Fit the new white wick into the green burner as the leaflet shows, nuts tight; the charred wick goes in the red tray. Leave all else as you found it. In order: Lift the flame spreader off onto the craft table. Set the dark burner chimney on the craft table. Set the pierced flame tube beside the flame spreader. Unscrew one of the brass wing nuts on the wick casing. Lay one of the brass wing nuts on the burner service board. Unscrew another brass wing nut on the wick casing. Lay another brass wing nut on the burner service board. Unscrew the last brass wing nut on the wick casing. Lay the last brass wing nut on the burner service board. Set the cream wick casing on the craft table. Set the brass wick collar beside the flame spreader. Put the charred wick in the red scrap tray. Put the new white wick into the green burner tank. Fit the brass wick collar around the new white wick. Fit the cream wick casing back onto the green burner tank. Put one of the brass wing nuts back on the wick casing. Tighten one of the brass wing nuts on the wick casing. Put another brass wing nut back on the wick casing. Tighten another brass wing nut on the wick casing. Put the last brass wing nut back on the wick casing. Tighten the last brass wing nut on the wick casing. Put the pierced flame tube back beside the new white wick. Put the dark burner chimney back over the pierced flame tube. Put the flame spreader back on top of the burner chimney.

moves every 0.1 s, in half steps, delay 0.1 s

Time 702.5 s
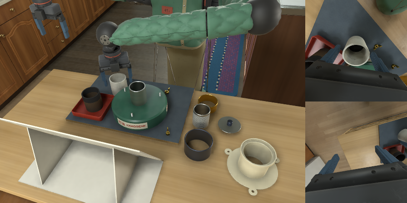C543 R391617479500600500594500466110e344583594 L456655442500600500599500517092e581584431

hold
hold
L504498502500500500497
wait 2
L502496501500500500497
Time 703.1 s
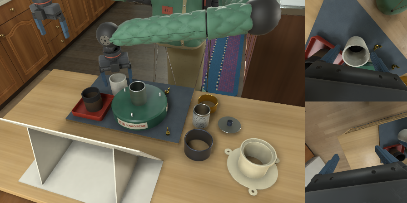C543 R391617479500600500594500466110e344583594 L456656442500600500599500517089e581584431

hold
L502496501499500502497
hold
L504498502500500500497
